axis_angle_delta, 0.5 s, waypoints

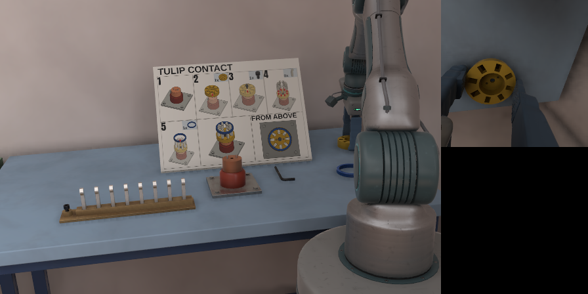R 680 -199 24, 28 -4 -96, 94 -17 28, 79. Camera -712 408 491, 94 -14 -32, -16 -99 -4

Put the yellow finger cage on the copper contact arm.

position: -0.5 1.2 9.8; rotation: -0.35 -0.48 0.81 2.0; gripper: 7.0
